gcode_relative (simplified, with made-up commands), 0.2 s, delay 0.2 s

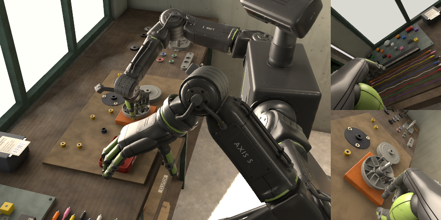R 467 -176 111, -6 -2 -100, -4 -100 3, 8, tips 15 31 125, 16 64 126, 6 43 74, -10 41 66, -21 39 59. L 327 441 457, 0 0 -100, -100 0 0, 96, tips 15 12 123, 21 -106 124, 4 -106 125, -13 -107 122, -28 -104 102. Base. Camera 227 951 976, 9 -80 -59, -99 -12 1

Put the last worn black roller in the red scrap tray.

T1 G91 G1 X-2.3 Y-24.3 Z-4.1 A0.1 B1.0 C-7.5 S8.3
T2 G91 G1 X0.3 Y-0.2 Z0.1
